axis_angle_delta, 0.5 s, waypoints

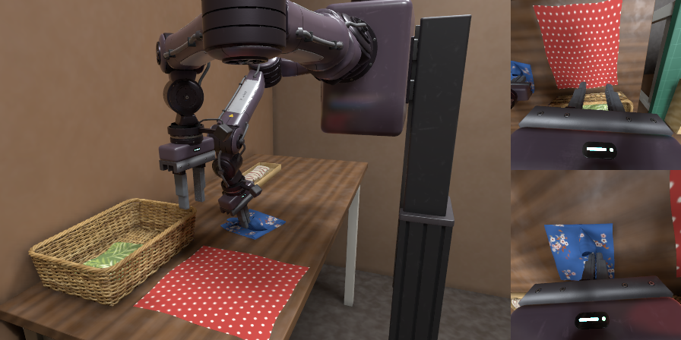R 362 28 28, -8 -30 -95, 27 91 -31, 2. L 333 339 221, 0 0 -100, 17 99 0, 36. Base. Camera -73 930 489, 39 -88 -29, -92 -40 -3

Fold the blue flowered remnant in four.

right position: 0.0 -0.3 0.0; rotation: 0.98 -0.18 0.00 4.8; gripper: 2.5
left position: 0.0 0.0 0.0
base: 0.0 0.0 0.0
